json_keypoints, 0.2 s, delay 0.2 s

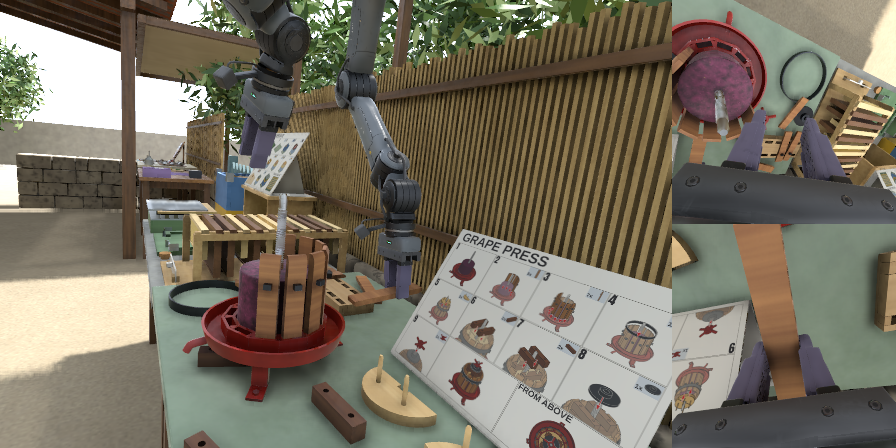R -42 -84 115, -5 7 -100, 30 -95 -8, 34. L 280 -34 382, 20 -35 -91, 46 -79 41, 40. Base. Camera 228 695 396, -15 -97 -18, -99 14 9
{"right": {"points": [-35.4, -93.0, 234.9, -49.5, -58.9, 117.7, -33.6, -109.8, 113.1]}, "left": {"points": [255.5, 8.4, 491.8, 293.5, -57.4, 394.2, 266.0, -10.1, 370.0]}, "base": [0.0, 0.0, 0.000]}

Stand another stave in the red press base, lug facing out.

{"right": {"points": [6.3, -119.2, 325.3, -13.2, -67.9, 216.4, -13.2, -110.0, 205.3]}, "left": {"points": [254.7, 8.2, 489.4, 294.2, -57.2, 392.2, 265.6, -10.7, 367.7]}, "base": [0.1, 0.1, 0.000]}
